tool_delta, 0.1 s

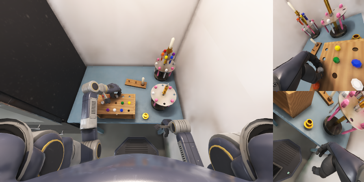R 190 722 113, -1 91 -42, 0 42 91, 41, tips 15 19 124, 24 75 126, 7 74 125, -10 40 66, -22 39 60. L -147 652 352, 1 100 1, -75 1 -67, 14, tips 15 -31 124, 24 -60 125, 6 -61 125, -10 -40 65, -22 -39 59. Base. Head 0 59. Camera 786, 0 86 52, 100 0 0

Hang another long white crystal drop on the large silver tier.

R500500500500500500501t500499500m500500500r500500499l501500499 L500500500500500500486t502487496i499505498m500504498r500500498l501500498
